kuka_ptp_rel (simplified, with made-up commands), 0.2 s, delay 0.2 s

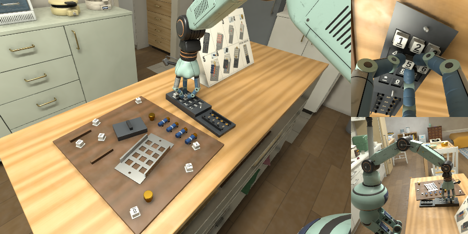R joints 20 51 68 3 53 81, 574 -219 42, 0 -1 -100, -22 -98 1, 15, tips 0 -15 146, 13 8 146, -15 8 146. Torso joints 262. Base. Camera 148 299 467, 52 -57 -63, -72 -70 4

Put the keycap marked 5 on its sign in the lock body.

GRIP(20.2)
SET_thumb({thumb_x 0.0, thumb_y -4.3, thumb_z 0.3})
SET_index({index_x 5.1, index_y 3.1, index_z 0.2})
SET_middle({middle_x -4.4, middle_y 3.1, middle_z 0.1})
